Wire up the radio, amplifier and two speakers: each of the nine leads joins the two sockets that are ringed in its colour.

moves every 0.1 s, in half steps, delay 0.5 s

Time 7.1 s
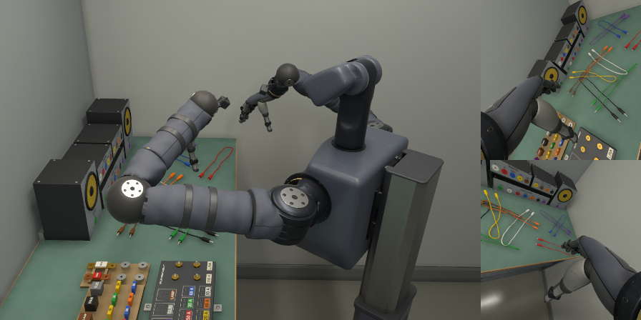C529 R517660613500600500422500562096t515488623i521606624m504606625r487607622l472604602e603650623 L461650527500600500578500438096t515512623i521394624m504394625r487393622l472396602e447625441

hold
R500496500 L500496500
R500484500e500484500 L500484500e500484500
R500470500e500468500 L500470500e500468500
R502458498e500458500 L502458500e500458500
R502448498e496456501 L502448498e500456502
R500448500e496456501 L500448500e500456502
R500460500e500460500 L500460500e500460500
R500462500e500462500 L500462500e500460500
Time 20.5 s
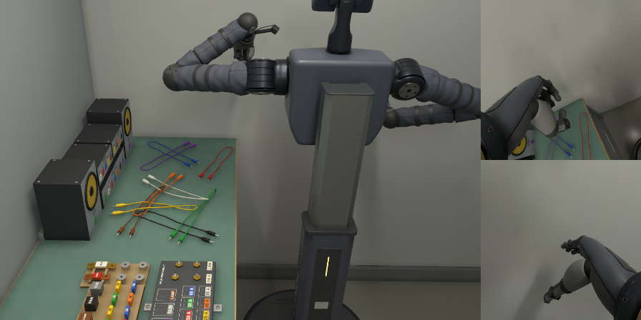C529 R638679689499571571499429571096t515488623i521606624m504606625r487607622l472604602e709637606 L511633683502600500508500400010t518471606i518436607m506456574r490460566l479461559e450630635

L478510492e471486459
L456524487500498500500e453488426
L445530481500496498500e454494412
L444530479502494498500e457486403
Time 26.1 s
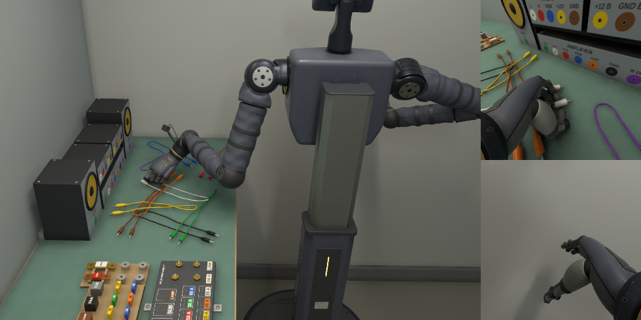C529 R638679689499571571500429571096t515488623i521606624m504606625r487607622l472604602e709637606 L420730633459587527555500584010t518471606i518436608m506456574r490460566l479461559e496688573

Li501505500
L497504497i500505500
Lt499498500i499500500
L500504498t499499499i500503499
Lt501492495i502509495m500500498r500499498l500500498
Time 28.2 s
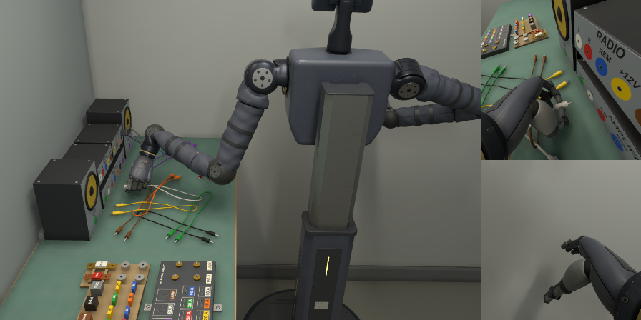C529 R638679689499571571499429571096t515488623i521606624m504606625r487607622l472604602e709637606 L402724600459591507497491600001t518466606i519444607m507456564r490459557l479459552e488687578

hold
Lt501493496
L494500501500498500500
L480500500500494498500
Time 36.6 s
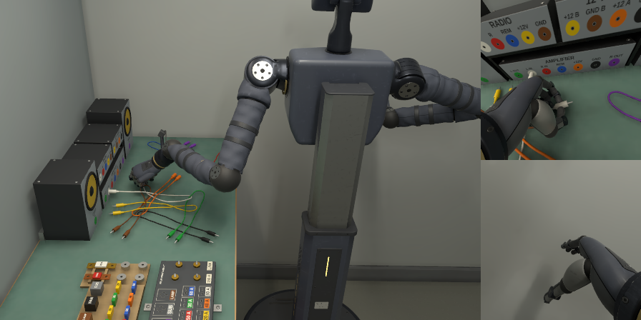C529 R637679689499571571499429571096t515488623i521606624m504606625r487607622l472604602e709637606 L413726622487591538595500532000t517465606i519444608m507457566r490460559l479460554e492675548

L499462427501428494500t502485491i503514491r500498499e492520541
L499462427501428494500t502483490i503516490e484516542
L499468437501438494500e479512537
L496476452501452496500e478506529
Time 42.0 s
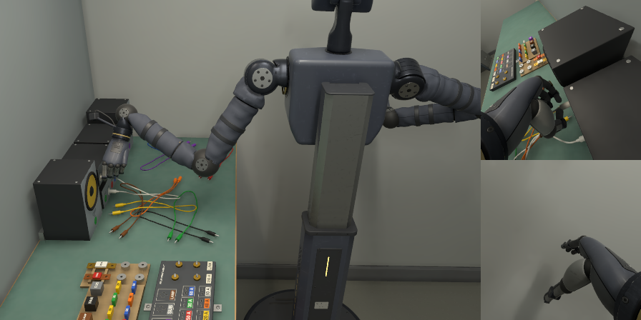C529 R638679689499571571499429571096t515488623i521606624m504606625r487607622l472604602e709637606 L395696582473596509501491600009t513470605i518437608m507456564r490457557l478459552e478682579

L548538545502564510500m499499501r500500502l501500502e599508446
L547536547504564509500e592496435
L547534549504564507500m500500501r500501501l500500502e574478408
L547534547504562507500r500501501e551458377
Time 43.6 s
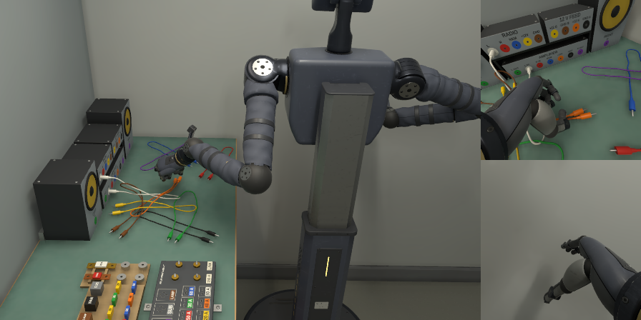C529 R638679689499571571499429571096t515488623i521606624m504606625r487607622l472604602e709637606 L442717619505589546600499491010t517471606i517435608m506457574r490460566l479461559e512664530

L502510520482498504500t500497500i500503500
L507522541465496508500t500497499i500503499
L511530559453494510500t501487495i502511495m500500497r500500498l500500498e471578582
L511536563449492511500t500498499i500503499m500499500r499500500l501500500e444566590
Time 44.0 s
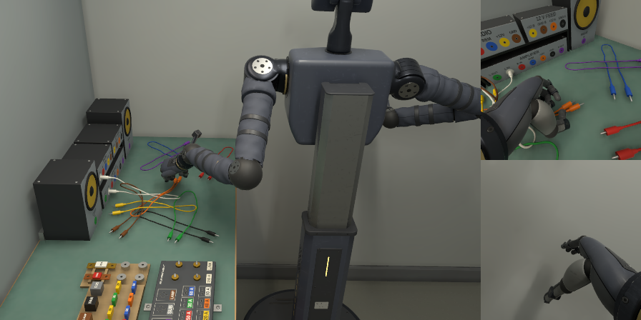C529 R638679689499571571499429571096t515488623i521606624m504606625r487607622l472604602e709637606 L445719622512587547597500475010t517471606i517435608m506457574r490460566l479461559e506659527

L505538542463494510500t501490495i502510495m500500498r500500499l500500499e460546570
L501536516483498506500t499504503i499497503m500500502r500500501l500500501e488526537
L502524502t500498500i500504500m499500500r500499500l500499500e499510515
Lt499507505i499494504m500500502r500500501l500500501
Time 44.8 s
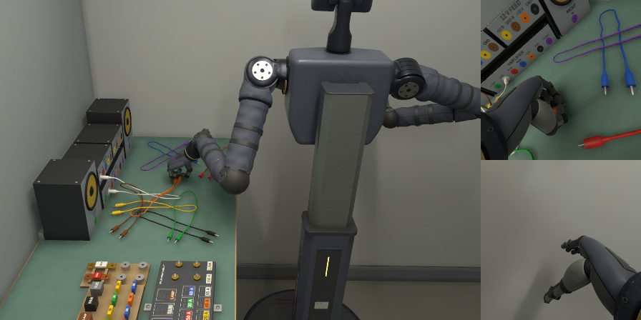C529 R637679689499571571499429571096t515488623i521606624m504606625r487607622l472604602e709637606 L447730634502599511598500480000t518460602i519444605m507457573r490460565l478461559e499678548

Lt500497501i500504501
Lt500496500
Li500505500
Lt500497500i500506500
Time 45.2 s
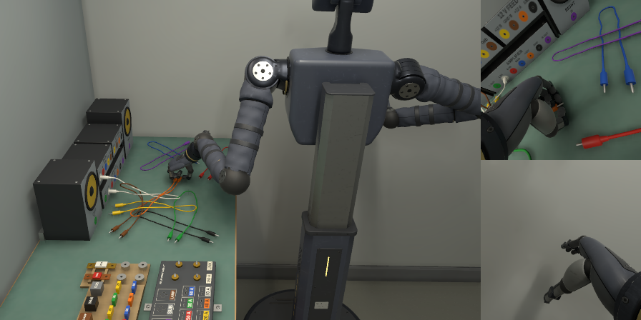C529 R638679689499571571499429571096t515488623i521606624m504606625r487607622l472604602e709637606 L447731634502599510598500480003t517466606i519441607m506457575r490460566l478461559e499678548

Lt500498500i501505500
Lt500498500i501505500
Lt500502499i500501499
Lt500499498i500503498m500500499r500500499l501500499
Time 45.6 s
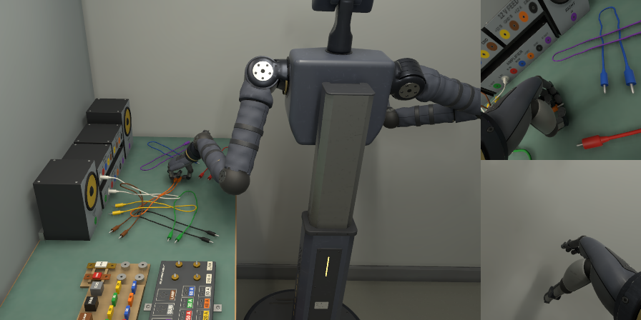C529 R638679688499571571500429571096t515488623i521606624m504606625r487607622l472604602e709637606 L447731634502599510598500480001t517465607i518442608m506457575r490460566l478461560e499678548

Lt501495496i501506496m500500497r500500497l501500497
Lt501493496i501507496
Lt501494497m500500497r500500497l501500497
Lt501494498m500500497r500500497l501499497
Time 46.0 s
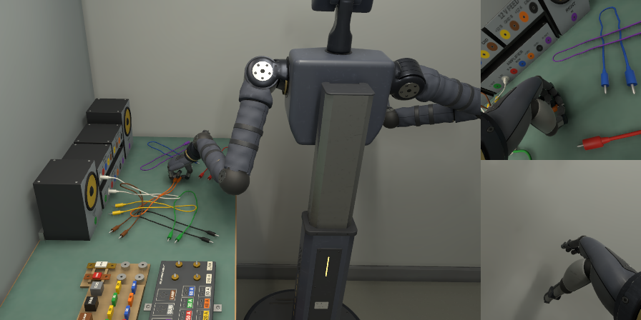C529 R638679688499571571499429571096t515488623i521606624m504606625r487607622l472604602e709637606 L447731634502599511598501480000t518462607i519446609m506457574r490460566l478461560e499678548

L504500501m500500497
L517494511m500500497r500500497l500500498
L533490522t501494497m500500497l500500498e494504509
L540496526i501506497m500500497r500499497l500500498e484500510
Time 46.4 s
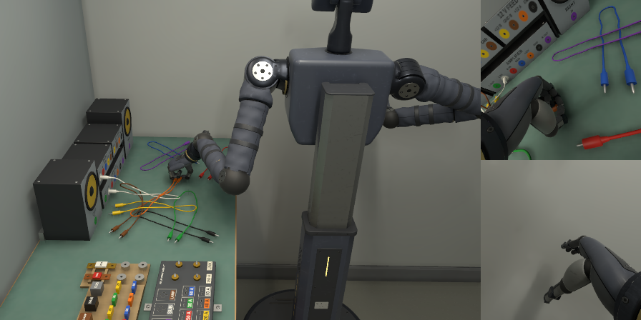C529 R638679689499571571499429571096t515488623i521606624m504606625r487607622l472604602e709637606 L447731634502599510598500480000t518462605i519448607m506457572r490460563l479461557e499678547

L536504523e495506513
L519504514m500500497l500499499e504508511
L507502505t501493497r499499499l500499499e501504506
Le498500502
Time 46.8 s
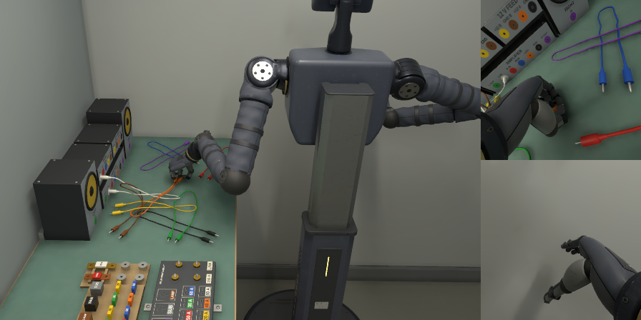C529 R638679688499571571499429571096t515488623i521606624m504606625r487607622l472604602e709637606 L450730635502599511598500480000t518462605i519448607m506457568r490460560l479460554e499678548

Lm500499499r500499499l500499499
Lt501495498i501505498
Lt500499499i500502499
Lt500501500i500499500m500501501r500501501l500501501
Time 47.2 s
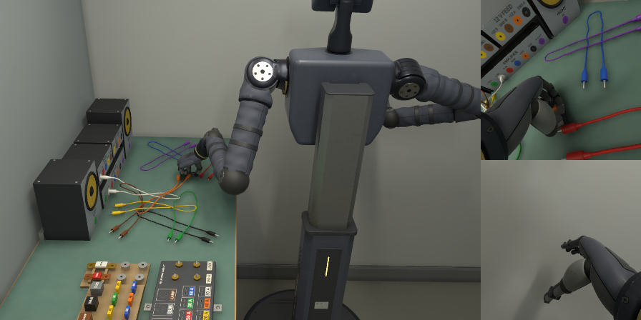C529 R638679689499571571499429571096t515488623i521606624m504606625r487607622l472604602e709637606 L456731639502599511598500480000t518462605i519448607m507457564r490459557l479460552e499679550

Lt500502500i500498500
Lt500503500i499497499
Lt500505500i499495500
Lt500509500i499490500m500500505r500500503l500500502
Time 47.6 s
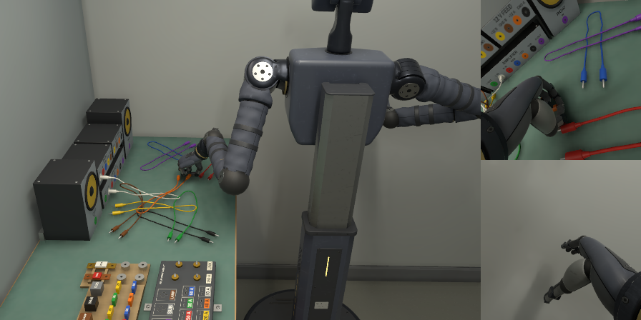C529 R638679689499571571499429571096t515488623i521606624m504606625r487607622l472604602e709637606 L456731639502599511598500480000t517462606i519448608m507456563r490458556l478459551e499679550

Lt500508501m500500506l501501505
Lm500500506
Lt500501500m500500505r500501505
Lm500500504l500500502
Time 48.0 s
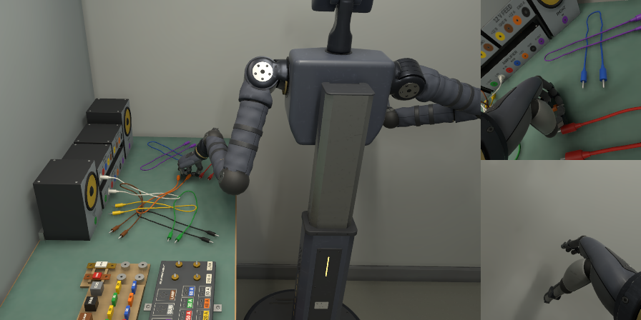C529 R638679689499571571499429571096t515488623i521606624m504606625r487607622l472604602e709637606 L456731639502599511598500480000t517465606i519445607m507457564r490459557l478460552e498679550

Lr500500504
Lr500500502l500500502
hold
hold
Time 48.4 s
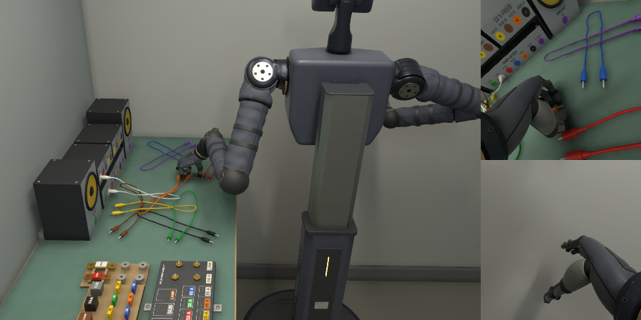C529 R638679689499571571499429571096t515488623i521606624m504606625r487607622l472604602e709637606 L456731639502599511598500480012t517473606i518436608m507457570r490459561l479461556e498679550

L498500492512498497500
L497500486525498495500e504468454
L495500478539500492500e498448435
L495500475545502492500t500498500e502442432
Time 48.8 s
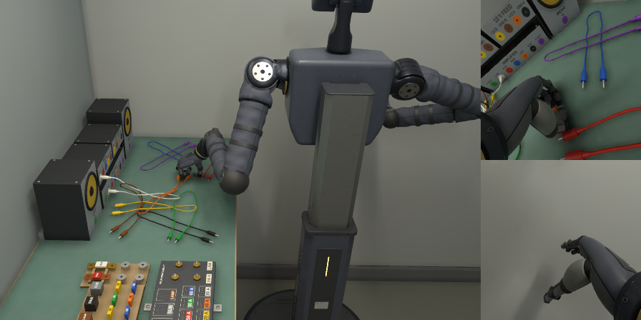C529 R638679689499571571499429571096t515488623i521606624m504606625r487607622l472604602e709637606 L456731639502599511598500480011t517472606i518436608m507457574r490460565l478461559e498679550

L497504476539500492500t500497500i500503499r500499500e505452448
L497508484527500494500t500499500i500499500m500499501e510472469
L496508493516500497500i500499500r500500501e509490486
Le505498495
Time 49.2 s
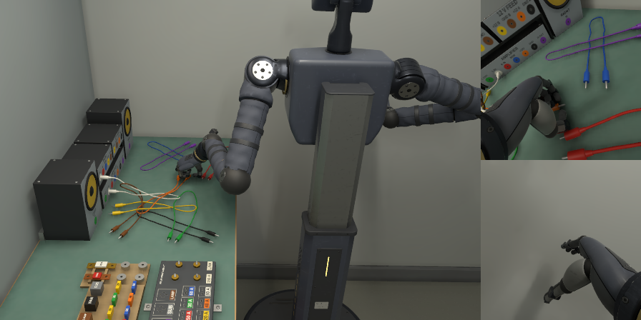C529 R638679689499571571499429571096t515488623i521606624m504606625r487607622l472604602e709637606 L456730638505597523598500481011t517472606i518436608m507457574r490460566l478461559e499676545

Lt500500501
Lm499499502
L500504500
hold
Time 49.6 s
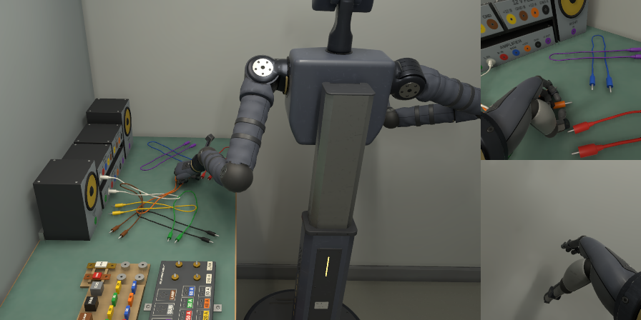C529 R638679688499571571500429571096t515488623i521606624m504606625r487607622l472604602e709637606 L455730635509588547598501480009t518471606i518436607m507457573r490460566l478461559e501666534

Lt499500500m500500501
hold
hold
Lt498500500
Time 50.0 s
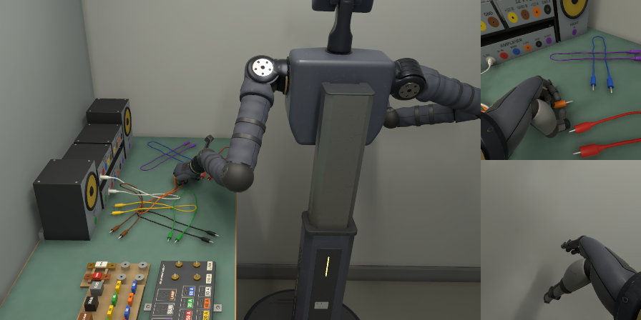C529 R638679688499571571499429571096t515488623i521606624m504606625r487607622l472604602e709637606 L455730634509587548598500480010t518471606i518435607m506456574r491460566l478461559e501666534

hold
L498504502t499495500i500504500
L495504503m500501500
Li500505500
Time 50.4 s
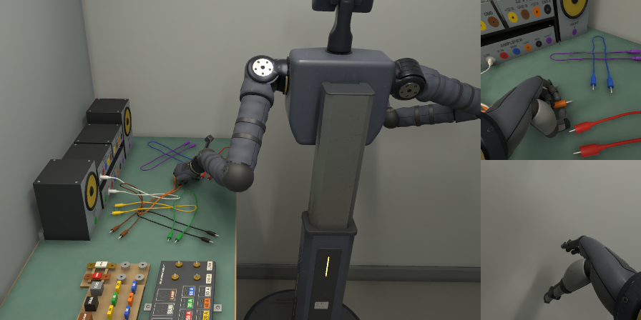C529 R638679688499571571499429571096t515488623i521606624m504606625r487607622l472604602e709637606 L455731634509587548598500480010t518471606i518435607m506456574r491460566l478461559e501666534

Li501505500
Li501505500
L498506500i500502500m500499501
Lt500495497i501506497m500499499r500500498
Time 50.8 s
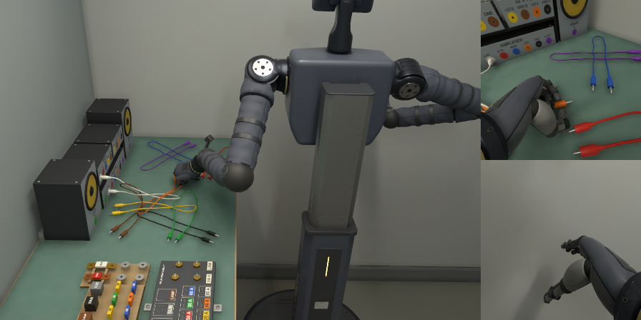C529 R638679688499571571500429571096t515488623i521606624m504606625r487607622l472604602e709637606 L455730635510587548598500480007t518469606i518437608m506456574r491460566l478461559e501666534

Lt501488494i502512493m500500497r500500497l500500497
L498488500t502484491i503516490m500500497l501500497
L498462500i503515491m500500497r500500497
L486448501500484500500t501486493i502513493m500500497r500500497l501499498
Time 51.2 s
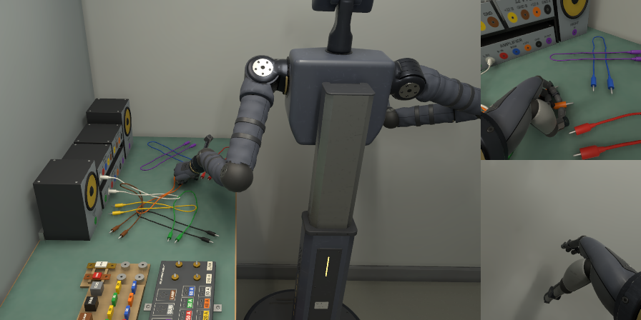C529 R638679688499571571500429571096t515488623i521606624m504606625r487607622l472604602e709637606 L455730635510587548598500480003t518467606i519441608m506457574r491460566l478461559e500666534

L465452499498460498500t500491496i501509496m500500497l501499498e513528522
L451468500497442497500t500493497i500507497m500500497r500500497l500500498e495540542
L443486502497434497500m500500497l500500498e477544556
L437496503497430497500t502490495i502509495m500500497r499500497l500500498e486558577
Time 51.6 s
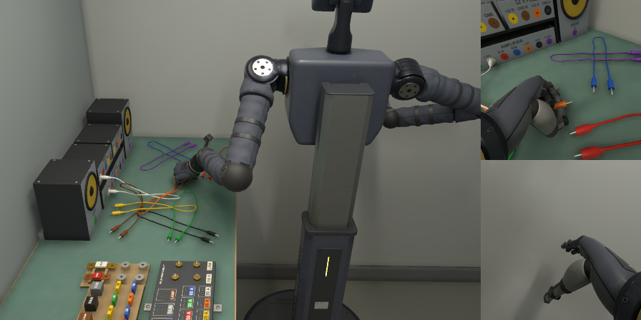C529 R637679689499571571499429571096t515488623i521606624m504606625r487607622l472604602e709637606 L454727635510587548598500480000t518465605i519444607m506457570r491460563l479461556e499665533

L435498502497430497500t502488494i502511494m500500497l500499498e498568595
L437500501497430495500t501487493i502512493m500499498r500499498e498566605
L439498501497428495500t502485492i503514492l500499499e489556613
L437498503499428496500t502484490i503515490m500499499r500499499l500499499e487546621
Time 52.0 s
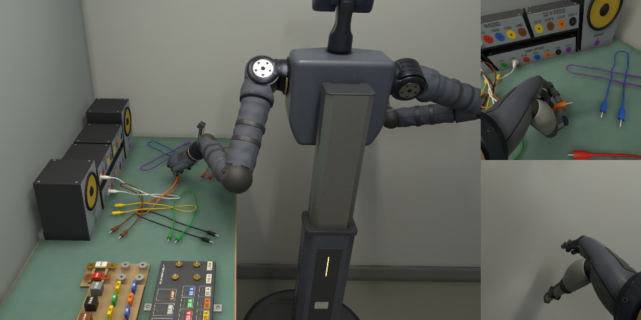C529 R638679689499571571500429571096t515488623i521606624m504606625r487607622l472604602e709637606 L444720635493588547598498519001t517466606i519443608m506457567r491460560l479460554e499672540

L435500504499430496500m500499499r499499499e488536627
L437500503499430496500t502484491r499499499e476520628
L437498503501430496500r500498499e462504621
L433502504501432496500e453490614
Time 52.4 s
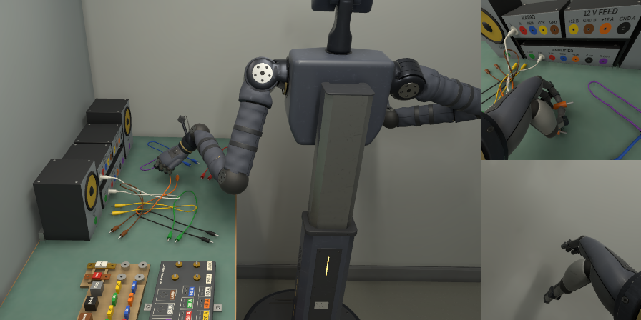C529 R638679688499571571499429571096t515488623i521606624m504606625r487607622l472604602e709637606 L430719634474589537575495566001t517465606i519444607m506456564r490460557l479459552e498685561

L431512503502434498500e445478608
L439524501502452498500
L453536500502476498500
L471532500
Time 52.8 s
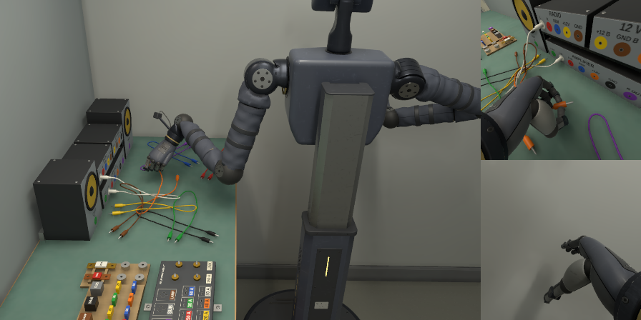C529 R638679689499571571499429571096t515488623i521606624m504606625r487607622l472604602e709637606 L417719634463590522538493592001t517465606i519444607m506455563r490459556l478458551e495690582

L490514500
Lt501486492i502513492
Lt501491495i502509495l500500499
Lt500494497i500507497
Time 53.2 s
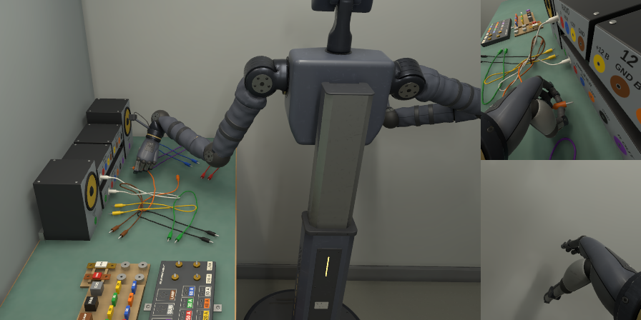C529 R637679689499571571499429571096t515488623i521606624m504606625r487607622l472604602e709637606 L402724634459591507496491600001t517465606i519444607m506455563r490457556l478458551e483685606

Lt502492497
hold
Ll500500501
L488500501498494502500
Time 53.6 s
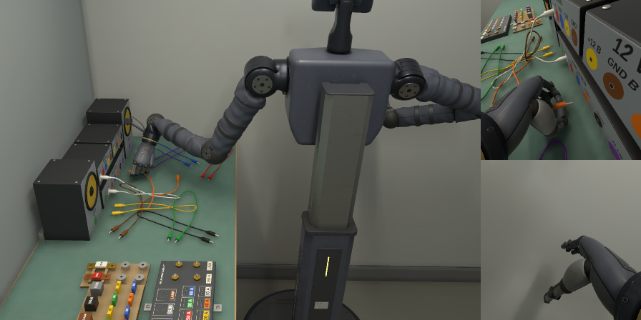C529 R638679689499571571499429571096t515488623i521606624m504606625r487607622l472604602e709637606 L401726634459591507496491600001t517465606i521444607m506455563r490457556l478458551e482684606

L476502501498486502500
L468502503500484502500
L470502502500484502500
L478500501
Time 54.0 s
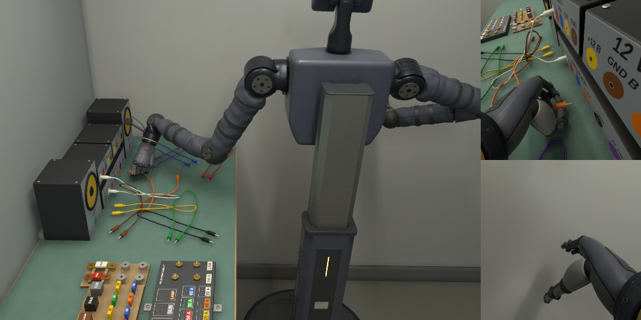C529 R638679689499571571499429571096t515488623i521606624m504606625r487607622l472604602e709637606 L401726634459591507496491600002t517466606i518443608m506455563r490457556l478458550e482685606

L488500501
L494500499
L494500501
hold
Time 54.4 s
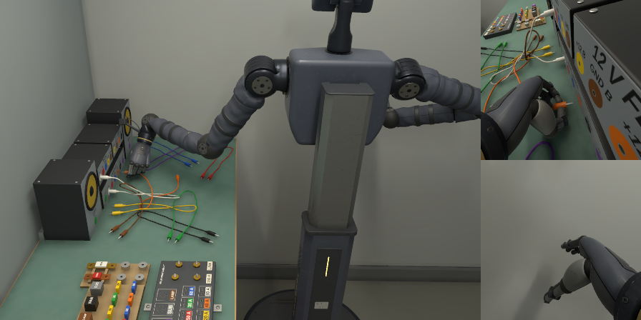C529 R637679689499571571499429571096t515488623i521606624m504606625r487607622l472604602e709637606 L395727634457590502486491599002t517466607i518443608m506455563r490457556l478458551e477680612

hold
hold
hold
L498498500t501490495i502510495l501500500
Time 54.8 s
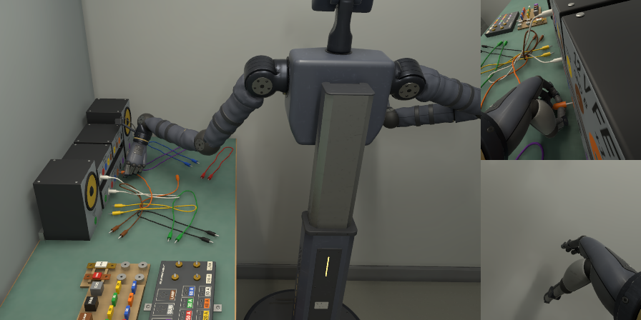C529 R638679688499571571499429571096t515488623i521606624m504606625r487607622l472604602e709637606 L393727634457590501485491598002t517466606i518443608m506455563r490457556l478458551e475679613

L496496499t502486492i503513492
L490496500i503514492
L485498499
L482498500t503483491i504516490
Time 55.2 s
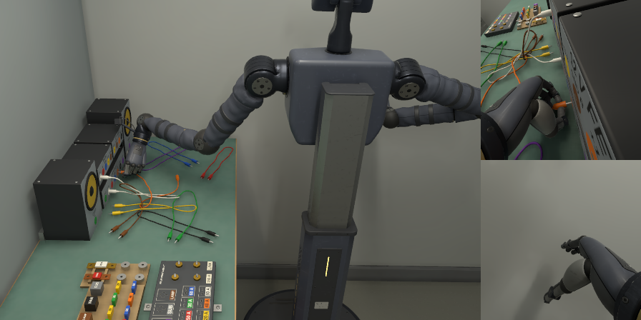C529 R638679689499571571499429571096t515488623i521606624m504606625r487607622l472604602e709637606 L393727634457590501485491598002t517466606i518443608m506455563r490457556l478458551e475679613

L478500501t503480488i504518488
L478498501t504478486i505521485
L478498501t505476484i505523483
L478500501t506473481i506525481
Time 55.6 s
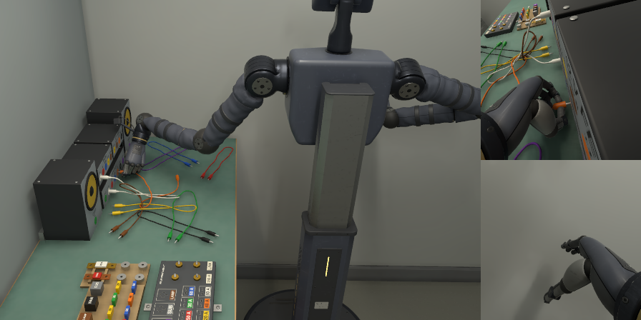C529 R638679689499571571500429571096t515488623i521606624m504606625r487607622l472604602e709637606 L391726634457590501485491598001t517465606i519444608m506455563r490457556l478458551e474678614

L476498501500500502500t507473480i507526479
Li506526480
Lt508474481
hold
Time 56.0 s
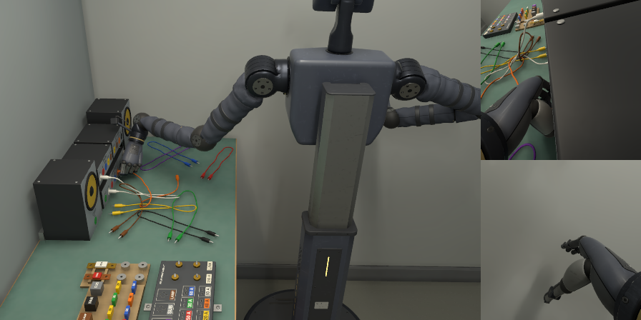C529 R638679688499571571500429571096t515488623i521606624m504606625r487607622l472604602e709637606 L389726634457590501485491598000t515464605i519443607m506455563r490457556l478458551e472676615

hold
hold
L494500499t509477484i506524482m500500501r500500501
L504500499500500500500t507488493i503513491m500501505r500502503l500501501
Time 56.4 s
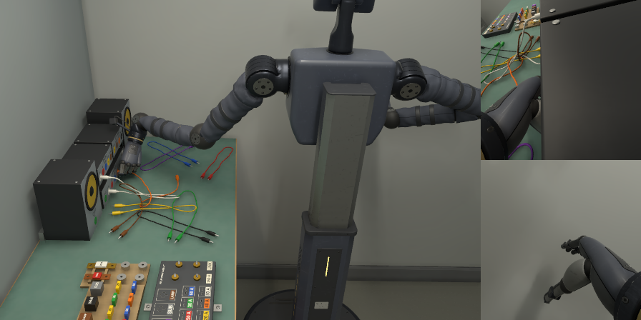C529 R638679688499571571500429571096t515488623i521606624m504606625r487607622l472604602e709637606 L388726635457590501484491598000t513463605i519443607m506455563r490457556l478458551e471675616

L504500499t505502501i500498499m500501509r500501505l500501504
L504496499t504507501i499492500m500501509r500502505l501502505
L516480499t504508502i499492501r500501504l500501504
L534462497500502500500t502507502i499494501
L564452501500508500500t500502500i499498500m500500502r500500502l500500502
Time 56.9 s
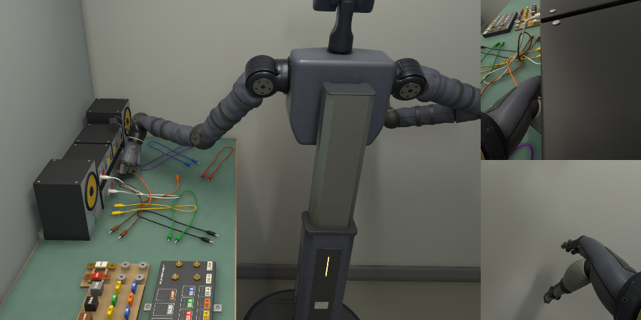C529 R638679689499571571500429571096t515488623i521606624m504606625r487607622l472604602e709637606 L388726634456590501484491598000t513463605i519443607m506455563r490457556l478458551e472676615

L586452510498518500500i500501500r500500502
L578468528498538500500t499499499r500500502l500500502e567540469
L559488547498558500500i500501500r500500502e556532464
L547498555497566503500t500499500e539524453
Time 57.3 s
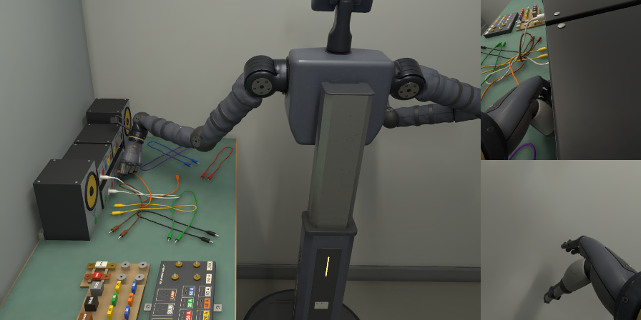C529 R637679689499571571499429571096t515488623i521606624m504606625r487607622l472604602e709637606 L391723634456590501484491598010t518471607i518435608m506457573r490460562l478460556e475679613

L543502556497568503500l501501501e526516447
L541500557498568502500e519510447
L543500556500568502500e513506446
L545498556500568502500e505502446
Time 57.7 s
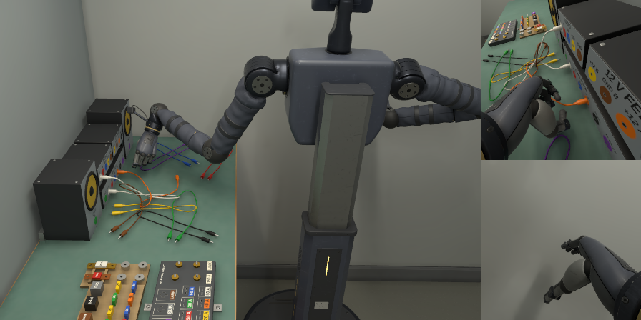C529 R638679689499571571499429571096t515488623i521606624m504606625r487607622l472604602e709637606 L407715639457590510505492600011t517471606i517435608m506457574r490460565l478460558e487687605

L543498556500568502500e497498447
L541498557501566504500e488494452
L541500557501566504500e480488453
L541500559502568502500
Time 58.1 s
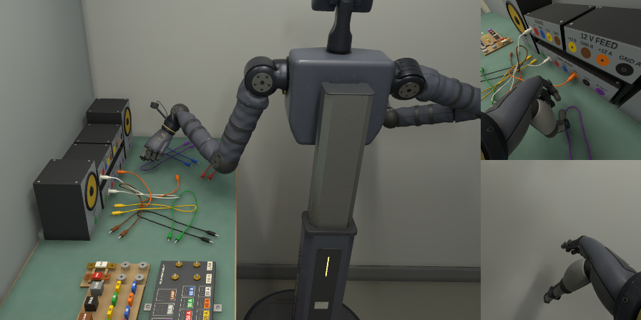C529 R638679689499571571499429571096t515488623i521606624m504606625r487607622l472604602e709637606 L416715652465589528554494584010t517471606i517435608m506457574r490460566l479461559e492690594

L541498559502568502500
L541498557502568502500
L541498559502568502500e446470475
L539498559502568502500e435462485
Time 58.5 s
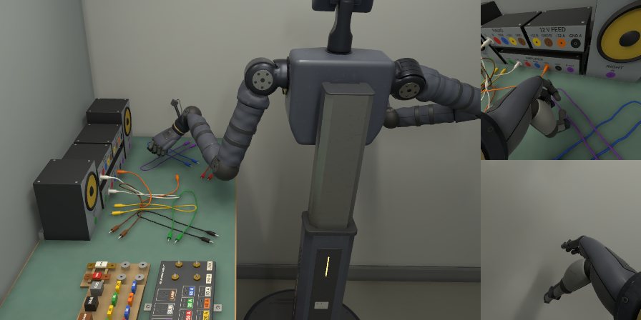C529 R638679689499571571499429571096t515488623i521606624m504606625r487607622l472604602e709637606 L427715665482589542588496547010t517471606i517435608m506457574r490460566l479461559e490688583

L539498559504568501500e432458496
L539500557504566501500e430452507
L536504554504562501500
L523518540502544500500
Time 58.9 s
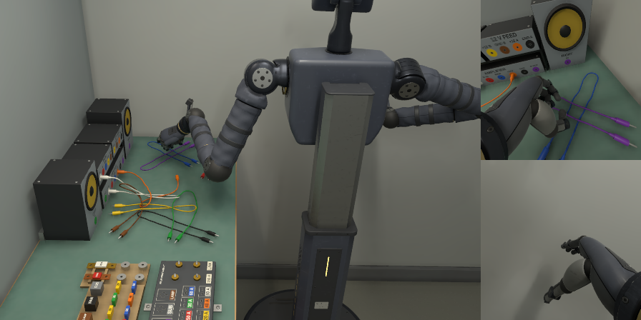C529 R638679689499571571499429571096t515488623i521606624m504606625r487607622l472604602e709637606 L436715677501589546600497504010t517471606i517435608m506457574r490460566l479461559e484685579

L511530522502524500500
L502522510502510500500
hold
hold
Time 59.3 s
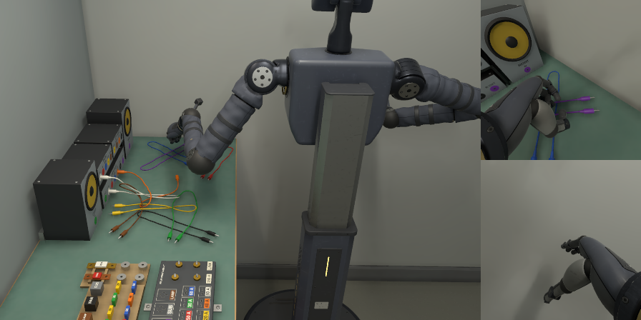C529 R638679689499571571499429571096t515488623i521606624m504606625r487607622l472604602e709637606 L447715691525588541586499449010t517471606i517435608m506457574r490460566l479461559e466674579

hold
L508512509
L516526519500498500500
L520536524
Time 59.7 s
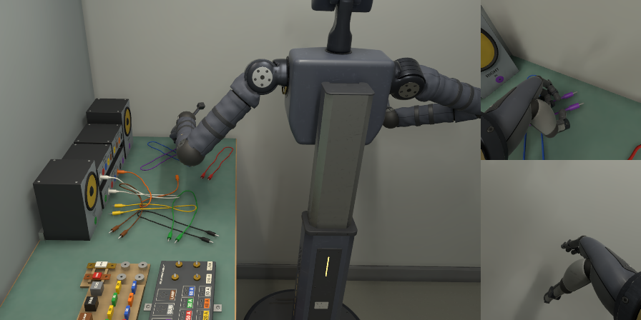C529 R638679689499571571499429571096t515488623i521606624m504606625r487607622l472604602e709637606 L450719695531588537576500435010t517471606i517435608m506457574r490460566l479461559e464672581

L520542524500498500500
L514540517
L508534509
L502520502
